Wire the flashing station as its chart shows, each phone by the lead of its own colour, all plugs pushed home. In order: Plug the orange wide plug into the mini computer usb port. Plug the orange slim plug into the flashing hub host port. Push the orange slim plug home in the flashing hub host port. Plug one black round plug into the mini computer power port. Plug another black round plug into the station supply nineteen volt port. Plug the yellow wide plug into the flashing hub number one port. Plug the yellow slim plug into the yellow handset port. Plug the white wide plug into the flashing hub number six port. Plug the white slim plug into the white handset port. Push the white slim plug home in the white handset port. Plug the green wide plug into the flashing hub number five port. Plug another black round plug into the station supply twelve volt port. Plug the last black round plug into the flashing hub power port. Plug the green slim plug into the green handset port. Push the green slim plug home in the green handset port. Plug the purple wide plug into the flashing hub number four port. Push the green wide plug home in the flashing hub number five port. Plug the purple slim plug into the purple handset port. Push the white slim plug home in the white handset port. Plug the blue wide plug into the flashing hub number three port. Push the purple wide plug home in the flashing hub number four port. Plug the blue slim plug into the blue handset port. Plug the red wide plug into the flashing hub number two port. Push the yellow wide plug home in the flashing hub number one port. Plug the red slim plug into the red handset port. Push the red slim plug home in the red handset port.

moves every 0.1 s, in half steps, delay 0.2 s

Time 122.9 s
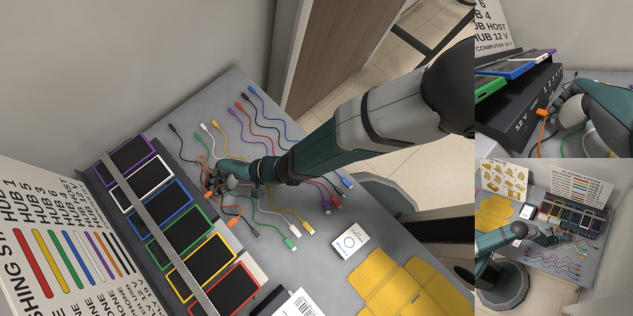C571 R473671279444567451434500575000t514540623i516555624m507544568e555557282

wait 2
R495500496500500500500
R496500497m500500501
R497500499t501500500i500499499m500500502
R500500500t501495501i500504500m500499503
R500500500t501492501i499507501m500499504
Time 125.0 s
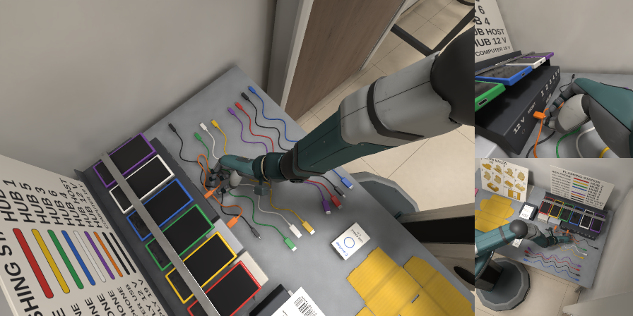C571 R476667281443567452435500576003t515533624i516560625m507544575e556551283

R552438444512482489500t500503500i501495500
R563456420518472483500t500504500i501495500
R565492407520468482500
R561530407518468483500t500504500
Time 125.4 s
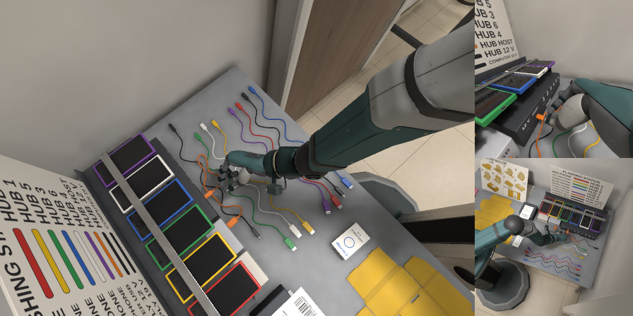C571 R484655277449571452431499573000t515537624i516555626m507544575e559536281

R553572418515470485500t500504500
R542590436512476489500t500502500i500496499m500500499
R526566460508486493500t500504499i500494498m500500498
Ri501494498m500500497
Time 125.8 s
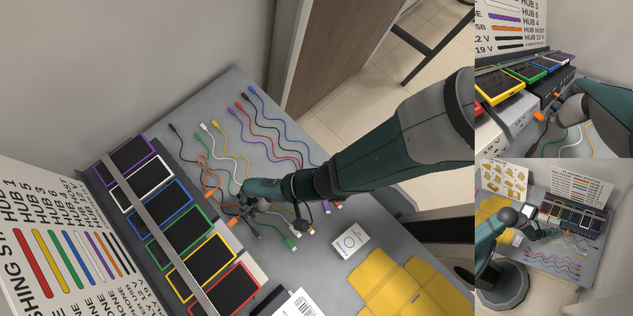C571 R497660260468582453417499556000t515540625i517552626m507544575e560533272

Rm500500497
R502498499500500500500m500500497
Rm500500497
Rm500500497
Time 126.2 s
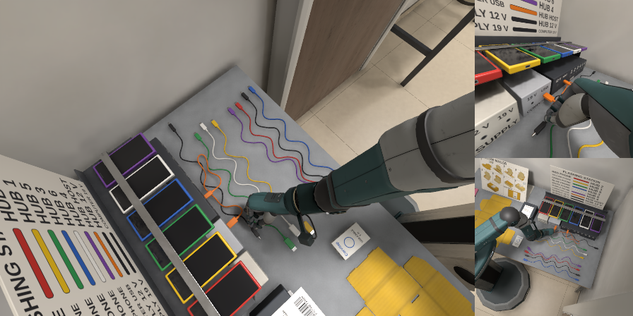C571 R500668255473585454414500551000t515540625i517551625m507544572e558539269

R500500500
hold
Ri500496499
hold
hold
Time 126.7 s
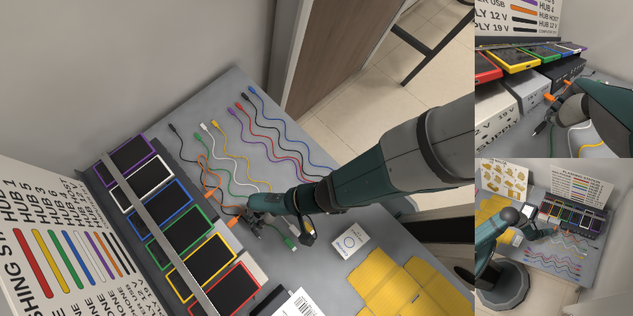C571 R500668255473585454414500550000t515540625i517551626m507544568e558539269

Rt500503498
hold
R499500498i501496499
hold
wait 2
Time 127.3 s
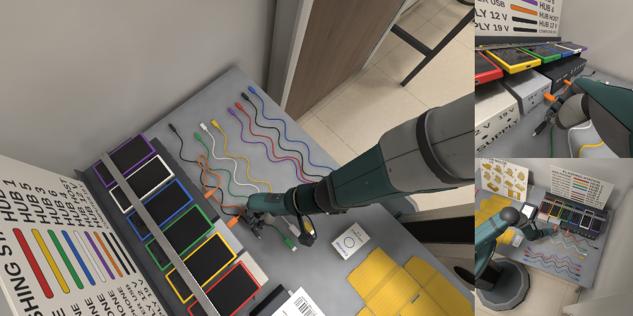C571 R500668255473585454414500550000t515539624i517551625m507544568e558539269

R497508490500498500500
R493518479500496500500t501503499
R493524474500494500500
R492522477
R494520485t500503499
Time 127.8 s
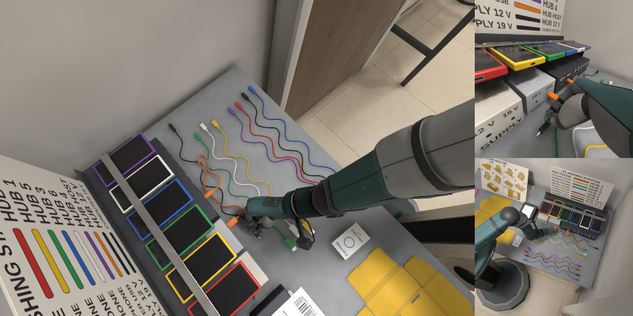C571 R499671252474585454413500549000t515539624i517551625m507544568e558541268

R496518493i500498499
R499518498
R502516499
R508508507
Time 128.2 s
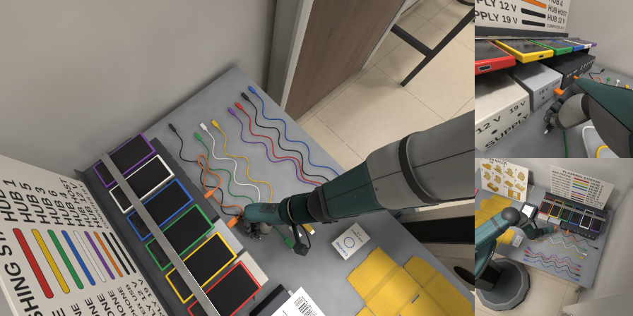C571 R498675250475585453412500548000t515539624i517550625m507544568e557546266

R517502514
R518496515500502500500t500502499i500502500m500500501
R514490513500502500500t500499499i500507501m500500504
R507480505t500497500i499511502m499500506
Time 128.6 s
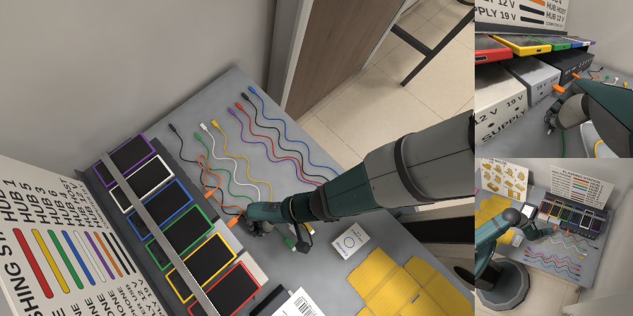C571 R500676251475585454412500548000t515538624i517549625m507544568e557547266

R500474500i499511502
R499482498t500499500i499507500
Rm500500501
Rt500501500
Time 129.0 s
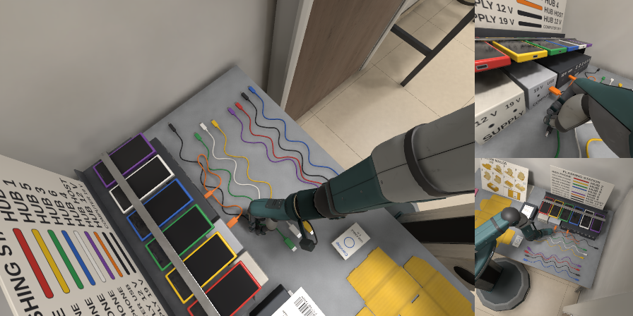C571 R501672252474585454413500549000t515535624i517555626m506544574e557544267

hold
R500496500503498501500t500493500i499508500
R503476501511490503500
R505460502521480505500t500494500
